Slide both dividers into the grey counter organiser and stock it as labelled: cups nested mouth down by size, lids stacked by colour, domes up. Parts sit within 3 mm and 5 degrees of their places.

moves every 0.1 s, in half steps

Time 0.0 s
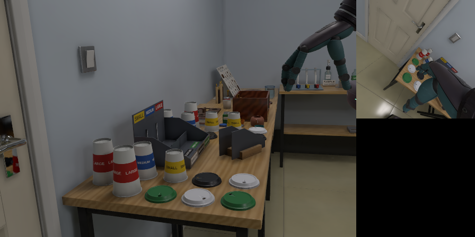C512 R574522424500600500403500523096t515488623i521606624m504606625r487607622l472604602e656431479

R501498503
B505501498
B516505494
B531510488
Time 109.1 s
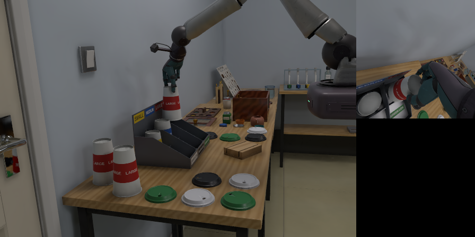C512 R490542588500600500462500593038t515509624i515582625m506543573r490541565l479539559e577446542

hold
hold
R497512503503500499500t500501500
R491530505
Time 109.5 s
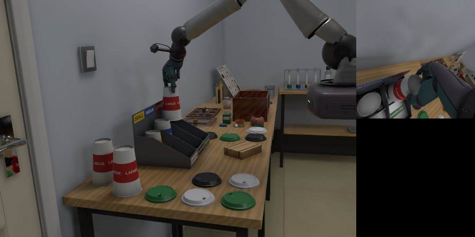C512 R489543588500600500462500593038t515509624i515582625m506543573r490541565l479539559e577446542

R491558505
R495582502
R500596500
R502600501
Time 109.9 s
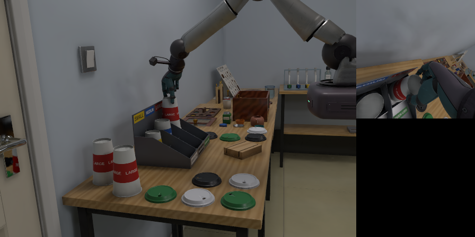C512 R488556588501600501462500593038t515509624i515582625m506543573r490541565l479539559e571452542

R503590499e462546503
R504574502e470540504
R503552499
R503536499
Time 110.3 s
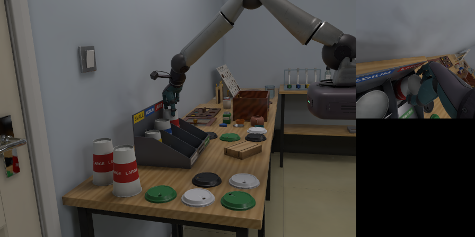C512 R488568588501600501462500593038t515509624i515582625m506543573r490541565l479539559e566458542

R503522499
R502514501
R502508501
Rt499501500
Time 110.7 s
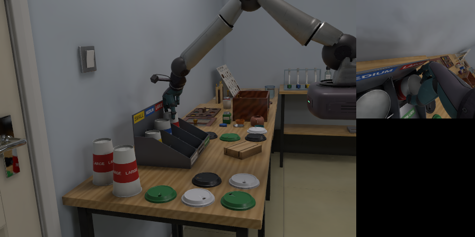C512 R488570588501600501462499593038t515509624i515582625m506543573r490541565l479539559e565460542

hold
hold
Rt500501500
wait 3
Rt499500500i500499500
Rt500498500i500502500
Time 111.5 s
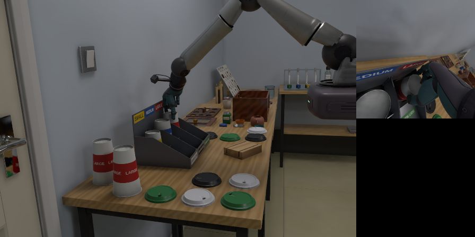C512 R488570588501600501462499593038t514509624i515582625m506543573r490541565l479539559e565460542

Rt500495500i500505500
Rt500490500i500511500
Rt500493500m500500501r500500501
Rl500500501
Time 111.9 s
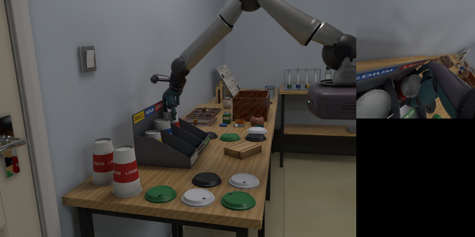C512 R488570588501600501462499593051t514501624i515592625m506543573r490541565l479539559e565460542

Rt501499500
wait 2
R502488501
R502470501500498500500
R502448495500496500500
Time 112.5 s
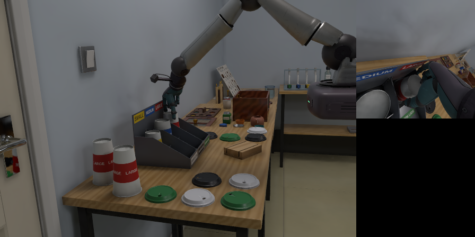C512 R488569588501600501462499592053t515500624i515593625m506543574r490541566l478539560e565460542

R504428482500494500500
R504428460500494500500
R504442436500492500500
R501464409500492500500e516468463
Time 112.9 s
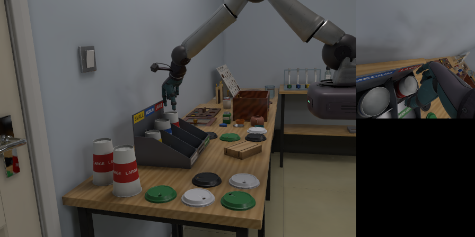C512 R488558583500600501459499591053t515500624i515593625m506543574r490541566l478539560e570453540

R498484385500490500500
R493496370500490500500
R492504363498490499500
R487506361500490500500
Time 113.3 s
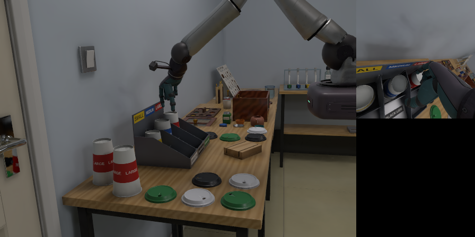C512 R487557564500600501454499589053t515500624i515593625m506543574r490541566l478539560e571449531

R485506360500488500500
R480506360500488500500e486508448
R476506361498488499500
R470506363498490499500
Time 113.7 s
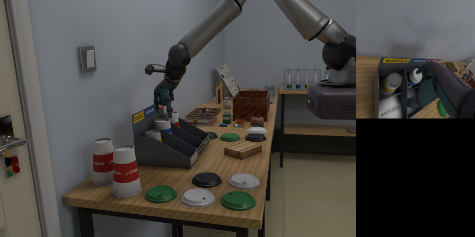C512 R483558541501600501448499585053t515500624i515593625m506543574r490541566l478539560e568450522

R466506363497490501500
R463506364499488502500
R461506365499488502500
R455506367500488500500e467544451
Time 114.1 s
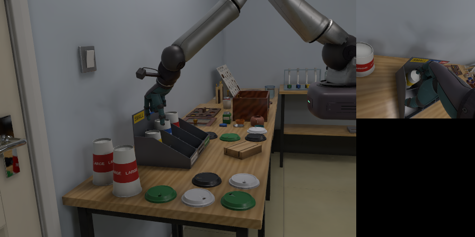C512 R477559518500600501443500582053t515500624i515593625m506543574r490541566l478539560e564454513

R450506369500490500500e464554452
R447506372500490500500
R444506373499488502500
R444508379497488501500
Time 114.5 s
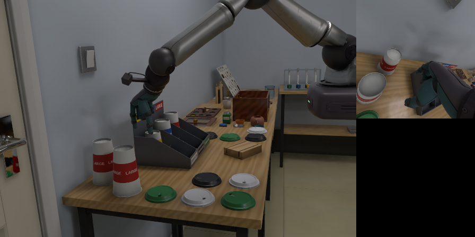C512 R468560497500600501438500579053t515500624i515593625m506543574r490541566l478539560e559463504

R444512388497490501500
R452514409500492500500
R463514434500494500500
R475510456
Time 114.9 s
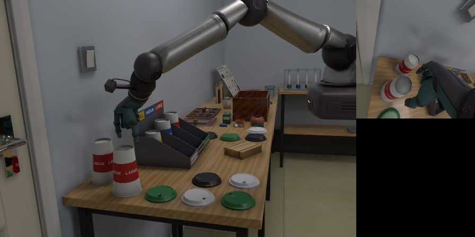C512 R459563481501600501434500575053t515500624i515593625m506543574r490541566l478539560e554476496

R485506474499496502500
R493504486
hold
hold
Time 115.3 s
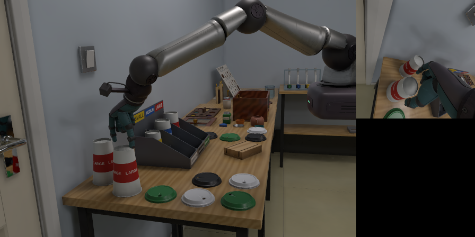C512 R457564477500600500433500574053t515500624i515593625m506543574r490541566l478539560e553480494

hold
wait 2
R504512502t500510500i500494500
R504526502497500501500
R505536502t500505500i500494500
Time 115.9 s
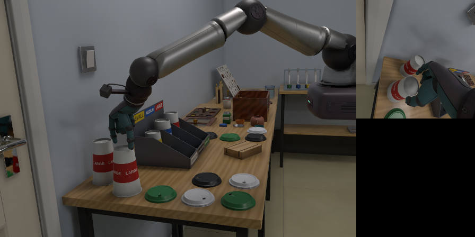C512 R457566477500600500433500574044t515507624i515589625m506543574r490541566l478539560e552481493

R504534502i500499500
R504526502t500504500i501494500m500500499r500500499l501500499
R504518502t499503500i500496500m500500501r500499500l501500500
Rt500504500i500495500m500500499l500500499
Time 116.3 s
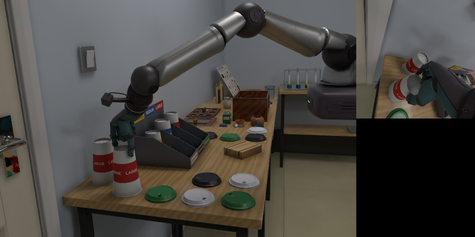C512 R457571477500600499433500574039t515510624i515584625m506543574r490540565l479539559e552483493

Rt500505500i500494500m500500497r500500497l500500498
Rt501506500
Ri501494500m500500497l501500497
Ri501495500m500500497r500500497
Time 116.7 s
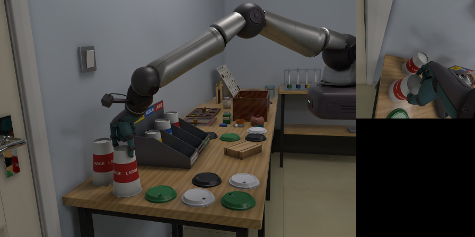C512 R457571477500600499433500574037t515511625i515582625m506543570r490540563l479539556e552483493

Rt500503500i500496500r500501498l500501498
R504490502t500502500i500498500
R505472504500502500500m500500501r499501501l500501501
R511450516500504500500t500501500i500499500m500500502e508468517
R524430535500506500500r500500502l500500502
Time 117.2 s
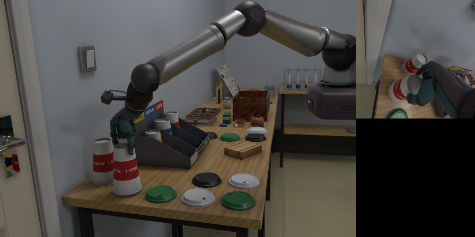C512 R457568478500600499433500575037t515510625i515582625m506543570r490541562l479540556e552481494

R538420558500508500500m500500502
R549414578500510500500t500501500i500499500r500499502
R556412592500510500500
R556412601501510498500m500500501l501499501
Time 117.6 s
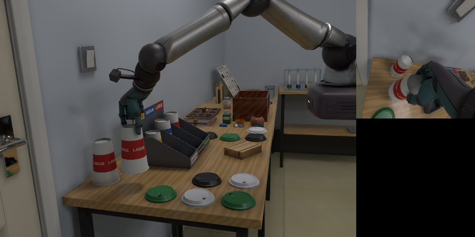C512 R464555488500600499437500578038t515510625i515583625m506543571r490540564l478540557e558465501

R555414603501510498500
R552420601501510498500e550424555
R552434606500510500500m500500501e550434555
R551450614500510500500e548442556
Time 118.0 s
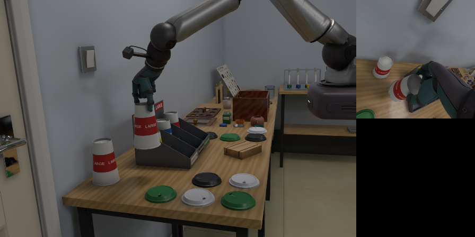C512 R472542505500600499442500581038t515510625i515583625m506543572r490540564l479539558e567451510

R552462625500512500500e547450553
R550468631500512500500e545456552
R548470635501512498500e544462550
R544470635501510498500e540468548
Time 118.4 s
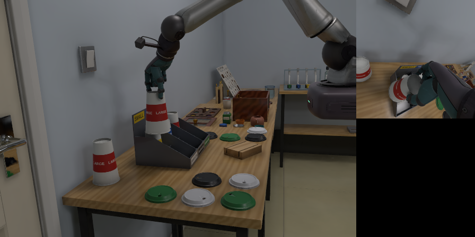C512 R480537525500600499447500585038t515510625i515583625m506543573r490540564l479539558e575443518

R540472638503510499500e536474546
R536478638502510501500
R532482641500512500500
R528486641500512500500
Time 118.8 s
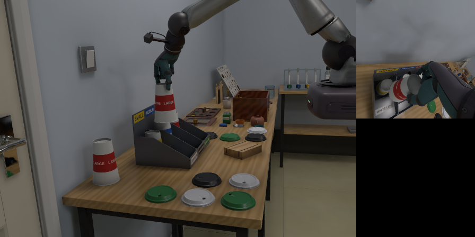C512 R486533547500600500452500588038t515510625i515583625m506543573r490540564l479539558e580440526

R523486643500512500500
R518486643502510501500
R514492637500510500500
R512502627500510500500e495518552
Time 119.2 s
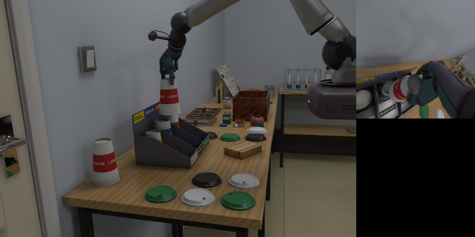C512 R489531570500600500457500590038t515510625i515583625m506543573r490540564l479539558e582440533

R508510606500508500500e490522548
R504514580502506501500
R503512554502504501500
R503506532
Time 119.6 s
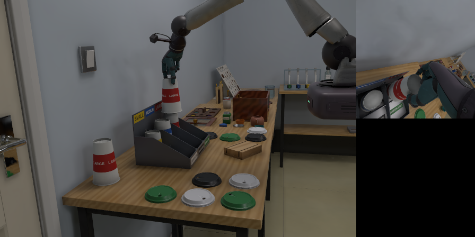C512 R490533585500600500461500592038t515510625i515583625m506543573r490540564l479539558e581443540

R503502519
hold
hold
R502500501
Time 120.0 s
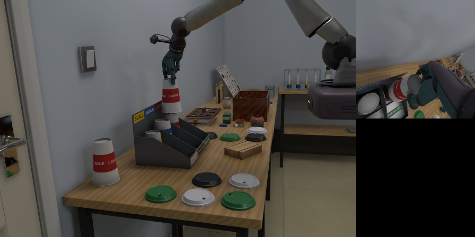C512 R490534588500600501461500592038t515510625i515583625m506543573r490540564l479539558e580444540

hold
hold
R497512501499502502500
R492528503
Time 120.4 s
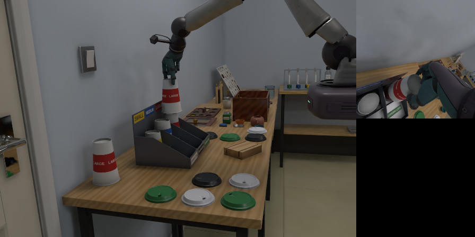C512 R490534588500600501462500592038t515510625i515583625m506543573r490540564l479539558e580444541

R492556503
R495576502
R500592500
R504600502
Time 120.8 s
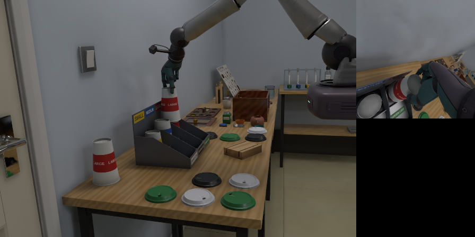C512 R488545588500600500462500593038t515510625i515583625m506543573r490540564l479539558e575448541

R504600500
R504596502e460544507
R503580499
R502562501
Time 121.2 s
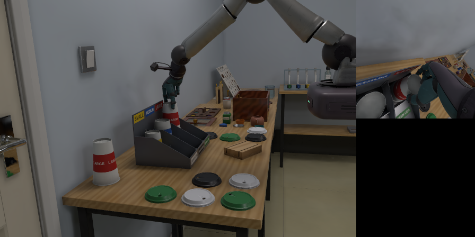C512 R488561588500600500462500593038t515510625i515583625m506543573r490540564l479539558e569455541

R503544499
R503530499
R503520499
R502514501i500499500
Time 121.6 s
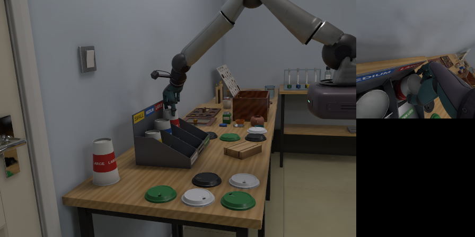C512 R488567588500600500462500593038t515510625i515583625m506543573r490540564l479539558e566458541

hold
Rt499503500i500497500m500500499
Rt500504500i501496500m500500498r500501499l500501499
Rr500501498l500501498
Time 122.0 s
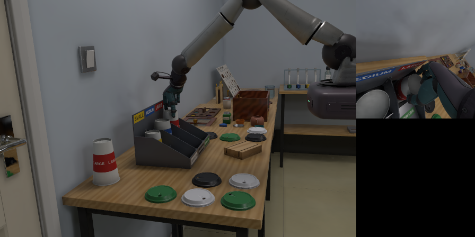C512 R488568588500600500462500593038t515510625i515583625m506543572r490540564l479539558e565459541

Ri500496500m500500498
Rt501503500i500497500
Rt501502500i500498500
Rt500502500
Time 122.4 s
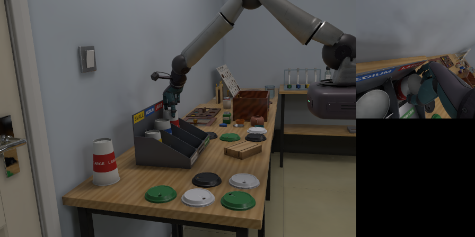C512 R488568588500600500462500593038t515510625i515583625m506543570r490541562l479540556e565459541

Rt500501500i500499500m500500501r500500501l500500501
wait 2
Rt500501500i500499500m500500499r500500499l500500499
Rt500498500i500502500
Rt500496500i500504500
Rt500490500i500511500m500500501r500500501l501500501
Rt500492500i500509500m500500503r500500502l500500502
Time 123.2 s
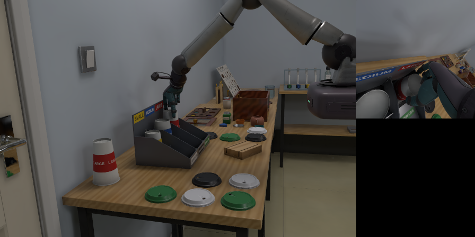C512 R488568588500600500462500593049t515503625i515591625m506543571r490541563l479540557e565459541

Ri500505500m500500503
Rm500500503r500500502
Rl501500501
hold
R502488501500498500500
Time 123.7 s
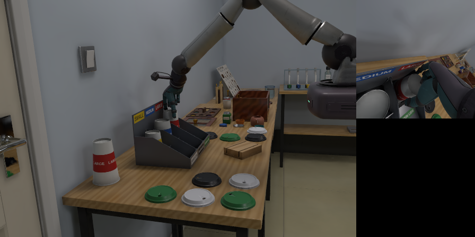C512 R488568588500600500462500593053t515500625i515594625m506543574r490541565l479540559e565459541

R502470501500496500500l500499501
R503446499500490500500
R502422495500486500500
R500414480500482500500r500500501
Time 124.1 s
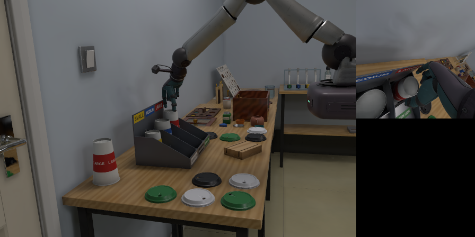C512 R488560588500600500457500590053t515500625i515594625m506543574r490541565l479539559e569455542

R494418458500482500500
R486436433500480500500
R477456407498478499500e517476477
R471474387498478499500e506486472
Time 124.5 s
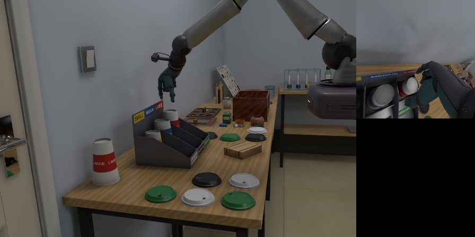C512 R486550577500600500447500585053t515500625i515594625m506543574r490541566l479539560e574448539

R463486375498476499500
R458492371499476502500
R452498370500474500500
R449500373500474500500
